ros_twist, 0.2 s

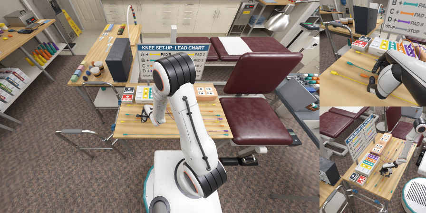R 496 304 34, 0 45 -89, 100 0 0, 3, tips 24 49 154, 26 84 157, 9 62 105, -14 57 94, -30 55 84. Base. Head 0 54. Camera 14 158 864, 58 0 -81, 0 -100 0

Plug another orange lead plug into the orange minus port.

twist: {linear: {x: 0.018, y: 0.089, z: -0.060}, angular: {x: 0.00, y: 0.00, z: 0.00}}
gripper: {position: 0.003}
thumb: {thumb_x: 0.000, thumb_y: 0.000, thumb_z: 0.000}
index: {index_x: 0.000, index_y: 0.000, index_z: 0.000}
middle: {middle_x: 0.000, middle_y: 0.000, middle_z: 0.000}
ring: {ring_x: 0.000, ring_y: 0.000, ring_z: 0.000}
little: {little_x: 0.000, little_y: 0.000, little_z: 0.000}
cmd_vel: {linear: {x: 0.000, y: 0.000}, angular: {z: 0.00}}
head: {pan: 0.00, tilt: 0.00}
